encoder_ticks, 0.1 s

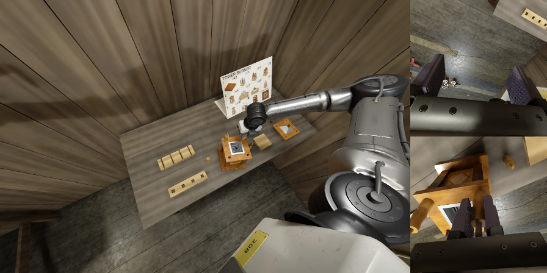R joints 71 83 -105 124 68 -64 78, 330 -414 1018, 0 0 -100, -53 -85 0, 18. L joints 160 68 -127 114 124 -108 44, 352 380 1466, 0 0 -100, 0 -100 0, 94. Torso joints 516. Base. Head -40 63. Camera 208 -41 1645, 35 -29 -89, -65 -76 0
2859,2992,858,3458,2820,1316,2938,18,3871,2819,607,3347,3456,821,2544,94,516,0,0,2048,1591,2764

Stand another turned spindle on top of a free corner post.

2854,2989,856,3454,2815,1321,2940,0,3871,2819,607,3347,3456,821,2544,94,516,0,0,2048,1592,2764
